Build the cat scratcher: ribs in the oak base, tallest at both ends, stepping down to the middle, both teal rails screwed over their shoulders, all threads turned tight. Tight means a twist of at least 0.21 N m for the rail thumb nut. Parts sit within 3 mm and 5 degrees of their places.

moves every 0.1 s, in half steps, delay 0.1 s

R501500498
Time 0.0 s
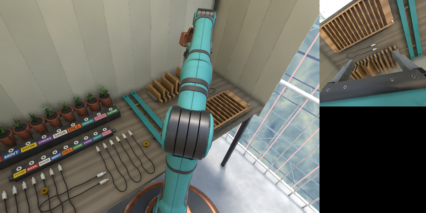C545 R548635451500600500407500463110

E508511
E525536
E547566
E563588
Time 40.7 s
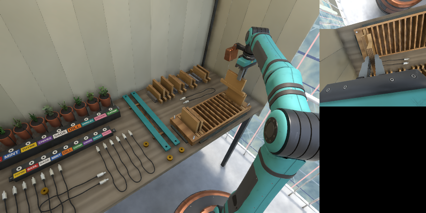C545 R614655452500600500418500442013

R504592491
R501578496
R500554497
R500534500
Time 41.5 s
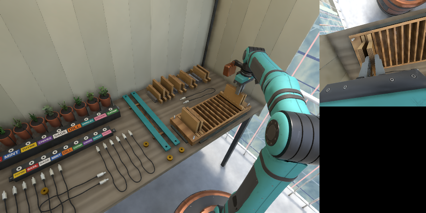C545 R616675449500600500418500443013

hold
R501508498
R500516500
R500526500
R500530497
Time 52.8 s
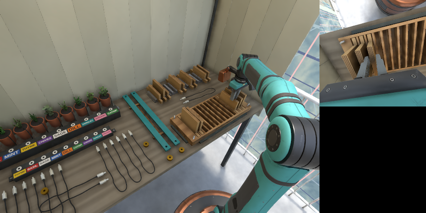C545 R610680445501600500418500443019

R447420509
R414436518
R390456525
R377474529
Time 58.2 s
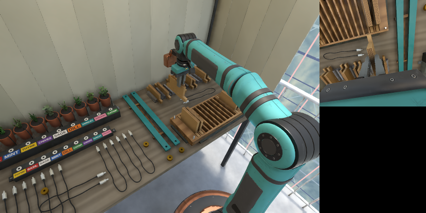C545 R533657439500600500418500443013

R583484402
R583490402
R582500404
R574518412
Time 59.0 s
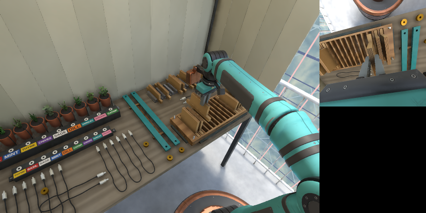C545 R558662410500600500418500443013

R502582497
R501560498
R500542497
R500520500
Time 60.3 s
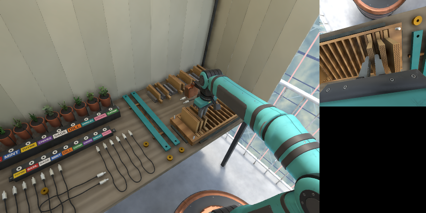C545 R558682410500600500418500443013

R501516498
hold
R500504497500500500506
hold
hold
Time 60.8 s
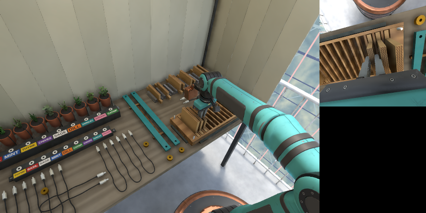C545 R559685410500600500418500443013

hold
hold
R501500498
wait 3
R500502500500500500510
R501502498500500500506
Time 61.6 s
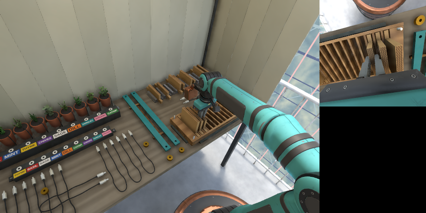C545 R558685409500600500418500443014

hold
hold
hold
hold
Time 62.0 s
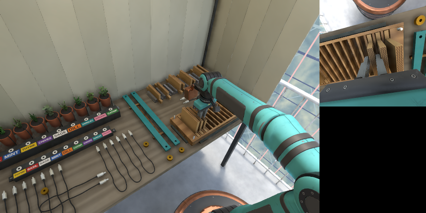C545 R559685409500600500418500443019

R500496500
R500482500
R500464500
R498438503
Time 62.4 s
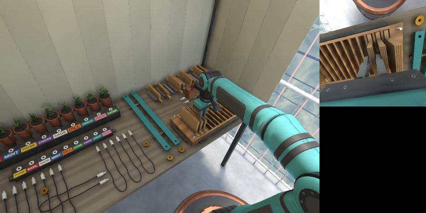C545 R559683410500600500418500443019

R493426517
R483426549
R473442581
R464464607
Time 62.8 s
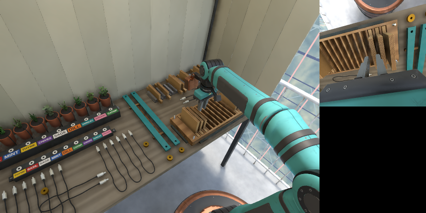C545 R557670415500600500418500443019

R462482617
R460496623
R460502623
R460504623
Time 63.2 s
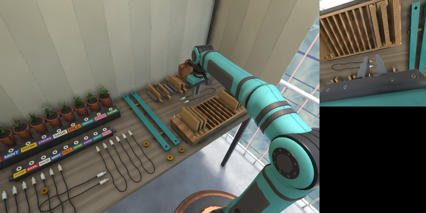C545 R550666436500600499418500443019

R461502622
R459502622
R459504622
R459508622
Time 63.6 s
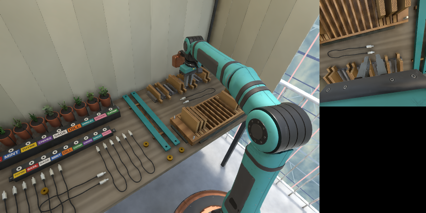C545 R542667459500600499418500443019

R460512621
R462524617
R465542602
R475564575
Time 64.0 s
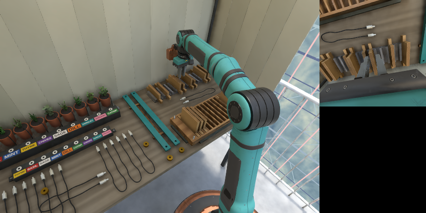C545 R535670481500600499418500443019

R485576543
R495580518
R499570504
R500552500
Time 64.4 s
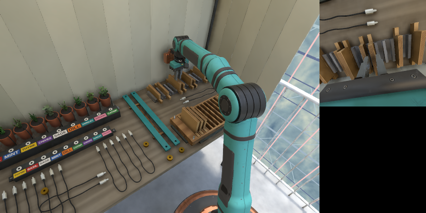C545 R532683489500600499418500443019

R501532498
hold
R500506497
hold
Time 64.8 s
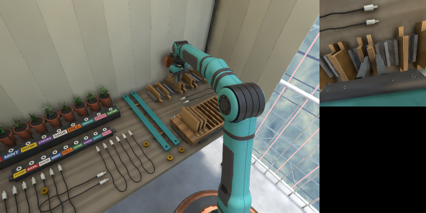C545 R532689489500600499418500443019

hold
hold
R501500498502500501492
hold
hold
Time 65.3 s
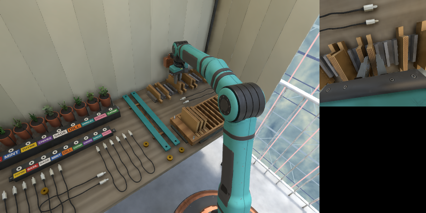C545 R532689489500600500418500443018

R501500498500500500497
R501494498
R501482498500500500497
R505464486500500500497
R514446463
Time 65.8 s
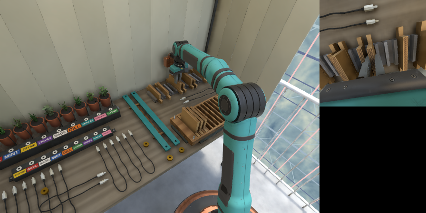C545 R532688489500600500418500443014

R526440435
R538446407
R547462391
R551476382
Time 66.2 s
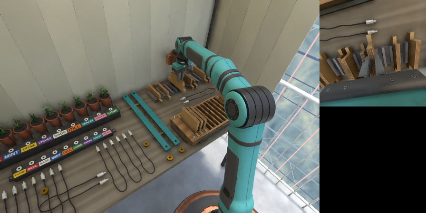C545 R536678479500600500418500443013

R552486380
R550490379
R550492379
R550492379
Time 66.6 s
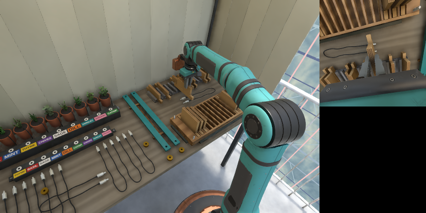C545 R545675458499600500418500443013

R551492377
R551494377
R550498379
R550506383
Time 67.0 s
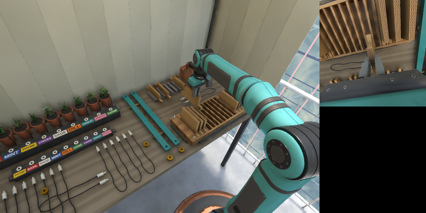C545 R554673436499600500418500443013

R544516394
R535530415
R524536441
R513534468
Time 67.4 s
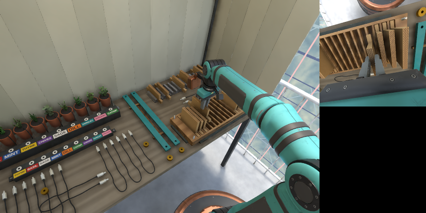C545 R562676417499600500418500443013

R508526486
hold
R501506498
hold
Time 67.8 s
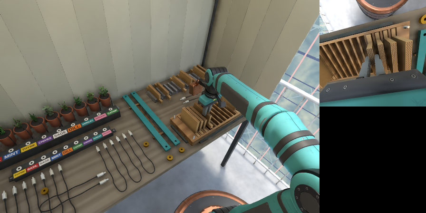C545 R564681413500600500418500443013

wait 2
R500502500
R500506500
R500510500
R501516498
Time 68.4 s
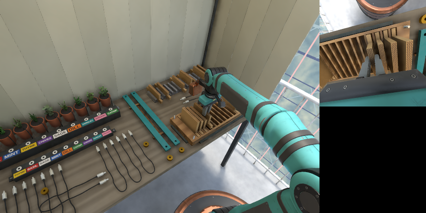C545 R564681413500600500418500443013

R501524498
R501530498
R501530498
R500524497501500498497
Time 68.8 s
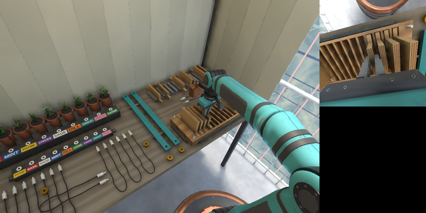C545 R564685413500600500418500443014

R501514498
hold
R501502498
hold
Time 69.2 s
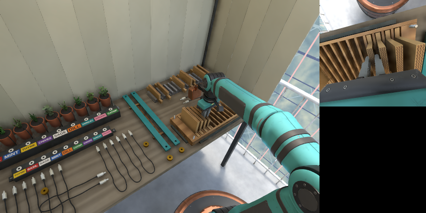C545 R564688413500600500418500443014

hold
hold
hold
R501502498500500500506
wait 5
R500492500
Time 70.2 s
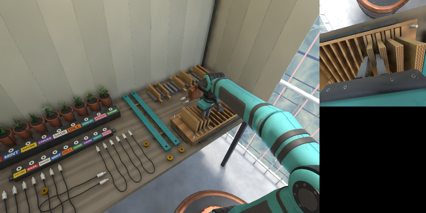C545 R564688413500600500418500443019

R500480500
R500460500
R499438502
R498424520
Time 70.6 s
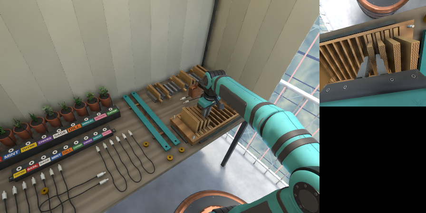C545 R564683414500600500418500443019

R493426551
R488444584
R484462606
R484480618
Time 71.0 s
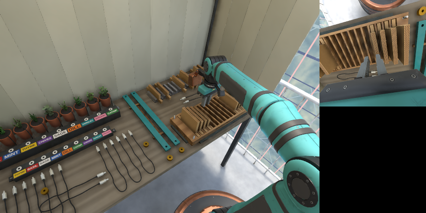C545 R563671424500600500418500443019

R483490622
R483496622
R484498625
R485498623
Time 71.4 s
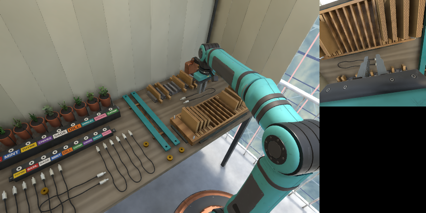C545 R560669446500600500418500443019

R485500623
R483498622
R483500622
R482500624
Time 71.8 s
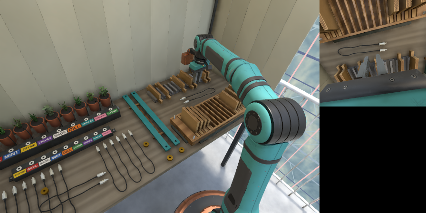C545 R557668469500600500418500443019

R483504622
R483512619
R484526613
R487546596
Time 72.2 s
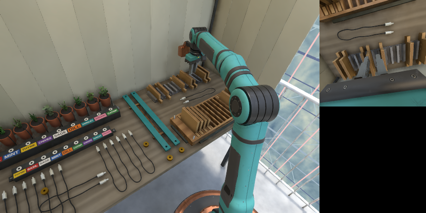C545 R554669488500600500418500443019

R491566565
R496576534
R499574512
R499562502
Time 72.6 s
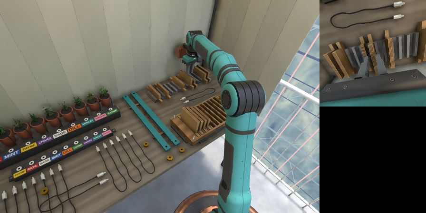C545 R552681503500600500418500443019

R500544497
R500526497
hold
hold
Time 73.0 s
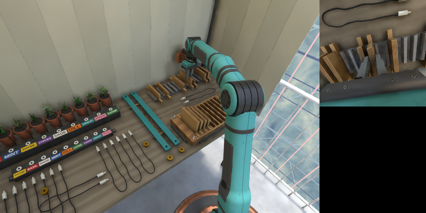C545 R552688503500600500418500443019

hold
R501500498500500500492
hold
hold
R500500497500500500497
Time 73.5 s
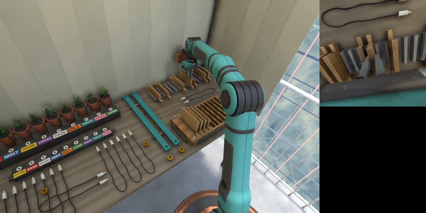C545 R552689503500600500418500443014

R500498497500500500497
R500488497500500500497
R501474498500500500497
R505450493500500500497
R510434485500500500497
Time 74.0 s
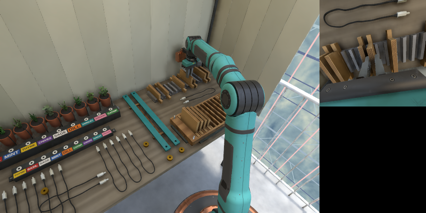C545 R552686503500600500418500443014

R529430462
R551440438
R569460419
R576474409
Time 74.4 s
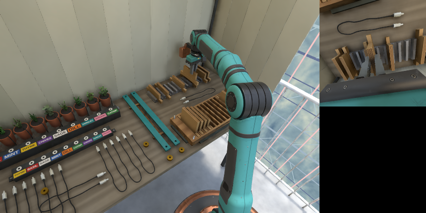C545 R558674495500600500418500443013

R578488406
R579494404
R579498404
R579498404
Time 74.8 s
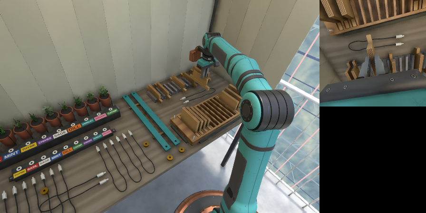C545 R572672479500600500418500443013

R581498405
R581498405
R579500404
R579504404
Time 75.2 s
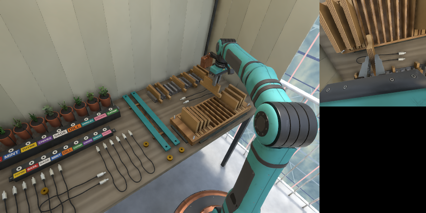C545 R587672462500600500418500443013

R576512409
R571522416
R554532433
R540538450
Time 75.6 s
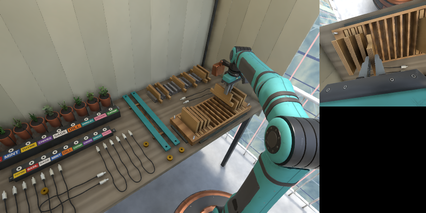C545 R599674448500600500418500443013

R522536472
R512528486
R503516495
hold
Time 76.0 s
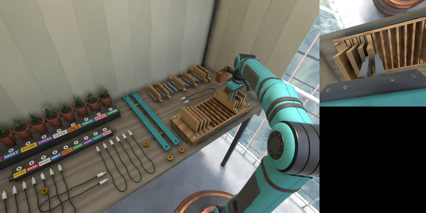C545 R604680441500600500418500443013

hold
hold
R498508499
R498518499
R498528499
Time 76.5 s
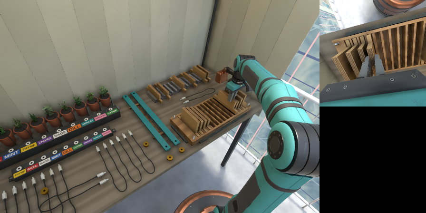C545 R604681441500600500418500443013

R500532497
R501528498
R501524498
hold
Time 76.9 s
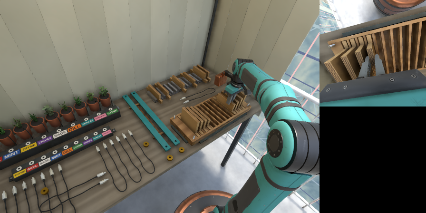C545 R604687441500600500418500443013

hold
R500502497500500500506
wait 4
R500502497500500500510
R500502497500500500506
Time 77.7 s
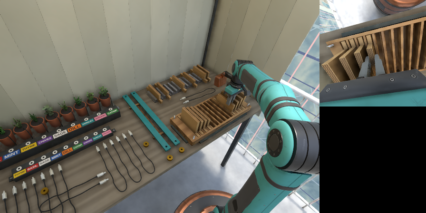C545 R604688441500600500418500443013

hold
hold
hold
R500498500
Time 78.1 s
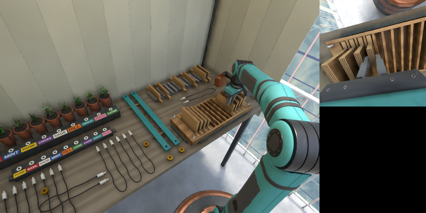C545 R604688441500600500418500443019

R500492500
R501478498
R500454497
R498428499
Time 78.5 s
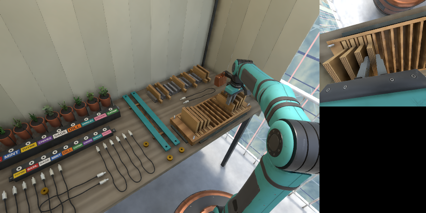C545 R604686441500600500418500443019

R492416519
R483420549
R472440583
R464462607
